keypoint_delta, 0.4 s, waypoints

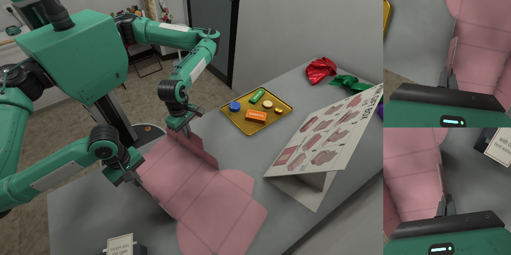R -237 579 254, 13 99 -11, -66 0 -75, 2. L -70 579 441, 14 99 -10, -65 1 -76, 2. Base. Camera 695, -7 77 63, 100 9 0

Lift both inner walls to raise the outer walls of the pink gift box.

R499501501501500498507500504 L500500500502499501496500495 B500500500
